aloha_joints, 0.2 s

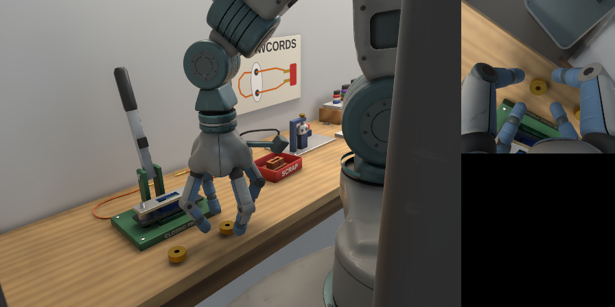R joints 43 -86 -3 141 0 42 -48, 358 52 884, 0 0 -100, -2 100 0, 62, tips 0 -40 157, 41 0 157, 0 41 157, -41 0 157. Torso joints 558. Camera -115 283 1197, 83 -44 -35, -49 -87 -7
[0.748, -1.503, -0.052, 2.457, 0.001, 0.738, -0.841, 0.39, 0.000, -0.040, 0.157, 0.041, 0.000, 0.157, 0.000, 0.041, 0.157, -0.041, 0.000, 0.157, 0.558]

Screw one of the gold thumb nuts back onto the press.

[0.808, -1.566, 0.009, 2.433, 0.001, 0.699, -0.837, 0.30, 0.000, -0.034, 0.157, 0.035, 0.000, 0.157, 0.000, 0.035, 0.157, -0.035, 0.000, 0.157, 0.555]
